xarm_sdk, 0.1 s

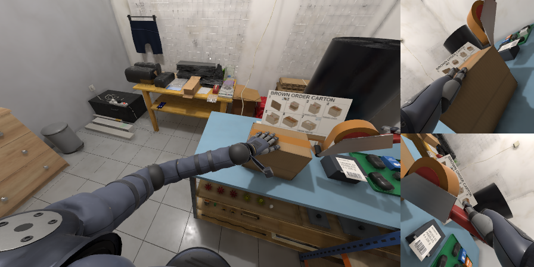R 616 -542 1071, 30 -26 -92, 93 27 23, 0, tips 65 96 78, 21 43 80, 5 43 76, -12 41 70, -28 43 66. L 576 -127 909, 36 -24 -90, -75 50 -44, 30, tips 55 -104 74, 28 -144 94, 4 -155 100, -18 -146 96, -40 -123 84. Base. Head 17 43. Camera 128 24 1397, 70 22 -68, 30 -96 0
right.set_servo_cartesian([615.9, -541.7, 1070.9, 166.0, 18.8, 101.8])
right.set_gripper_position(0)
right.move_thumb(65.2, 96.2, 78.5)
right.move_index(21.3, 42.8, 79.7)
right.move_middle(5.1, 43.1, 75.7)
right.move_ring(-11.5, 40.8, 70.1)
right.move_little(-28.3, 42.5, 66.2)
left.set_servo_cartesian([576.1, -126.5, 909.5, -154.1, -0.2, -123.8])
left.set_gripper_position(266)
left.move_thumb(54.7, -104.4, 74.0)
left.move_index(27.6, -143.6, 93.7)
left.move_middle(3.9, -155.2, 99.9)
left.move_ring(-18.0, -146.1, 95.8)
left.move_little(-40.0, -123.4, 84.2)
base.move(0.0, 0.0, 0.0)
head.move(17.2, 42.9)

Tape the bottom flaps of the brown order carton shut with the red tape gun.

right.set_servo_cartesian([617.1, -543.9, 1060.5, 164.7, 15.6, 101.4])
right.move_thumb(64.3, 95.4, 79.8)
right.move_index(21.6, 43.0, 74.9)
right.move_middle(5.0, 43.8, 71.3)
right.move_ring(-12.3, 40.9, 65.2)
right.move_little(-28.3, 42.8, 64.5)
left.set_servo_cartesian([575.3, -124.8, 897.6, -156.6, -0.1, -123.6])
left.set_gripper_position(242)
left.move_thumb(55.7, -102.4, 77.0)
left.move_index(27.7, -141.7, 97.2)
left.move_middle(5.0, -149.4, 106.7)
left.move_ring(-18.0, -140.7, 102.3)
left.move_little(-40.0, -122.4, 86.2)
head.move(17.1, 42.9)
